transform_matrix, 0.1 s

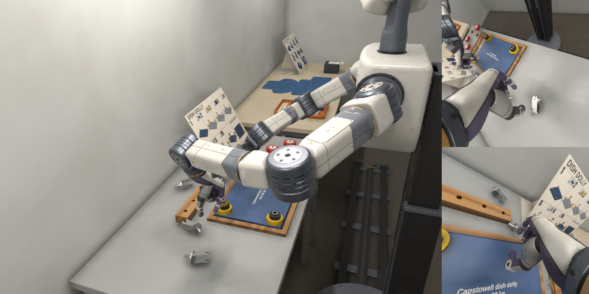R 543 -5 89, 0 0 -100, 93 -35 0, 28, tips 16 17 106, 16 77 108, 6 43 74, -10 40 66, -21 39 59. L 492 380 184, 11 22 -97, 41 88 25, 28, tips 15 -17 124, 15 -76 125, 6 -44 74, -10 -40 66, -21 -39 59. Base. Camera 88 1218 847, 35 -83 -44, -93 -37 -4
right matrix: 0.355 0.935 0.003 0.543 0.935 -0.355 0.000 -0.005 0.002 0.003 -1.000 0.089; gripper: 0.028; thumb: 0.016 0.017 0.106; index: 0.016 0.077 0.108; middle: 0.006 0.043 0.074; ring: -0.010 0.040 0.066; little: -0.021 0.039 0.059
left matrix: -0.905 0.411 0.111 0.492 0.425 0.878 0.221 0.380 -0.007 0.247 -0.969 0.184; gripper: 0.028; thumb: 0.015 -0.017 0.124; index: 0.015 -0.076 0.125; middle: 0.006 -0.044 0.074; ring: -0.010 -0.040 0.066; little: -0.021 -0.039 0.059
base: 0.000 0.000 0.000

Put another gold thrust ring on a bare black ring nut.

right matrix: 0.578 0.816 0.003 0.546 0.816 -0.578 0.000 -0.072 0.002 0.003 -1.000 0.091; thumb: 0.016 0.017 0.107; index: 0.016 0.077 0.107
left matrix: -0.905 0.411 0.111 0.492 0.425 0.877 0.222 0.379 -0.006 0.248 -0.969 0.184
